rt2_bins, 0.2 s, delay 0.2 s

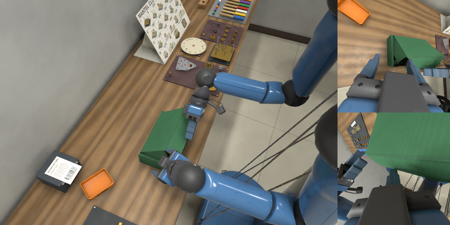R 380 12 975, -2 67 -74, -1 -74 -67, 0. L 423 159 991, 52 -37 -77, -19 -93 32, 77. Base. Camera 270 501 1806, 22 -54 -81, -92 -38 1

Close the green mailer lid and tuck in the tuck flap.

0 128 128 128 128 128 128 255 153 120 127 110 142 111 21 128 128 128
